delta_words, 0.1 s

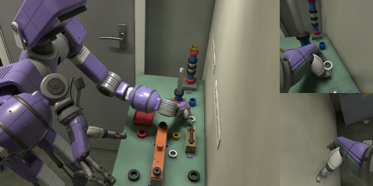R -55 594 460, 85 52 -5, -21 25 -95, 96, tips 15 -12 123, 21 106 124, 4 106 125, -13 107 122. L 249 1057 1051, 53 85 -7, -12 0 -99, 19, tips 15 -22 125, 15 -70 126, 6 -44 75, -10 -40 66. Base. Camera 1852, 0 65 76, 100 0 0

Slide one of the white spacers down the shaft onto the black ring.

R right 0 L up 3 tipaway 0 close 16t501489497i502512496m500500497r500500497 B500500500
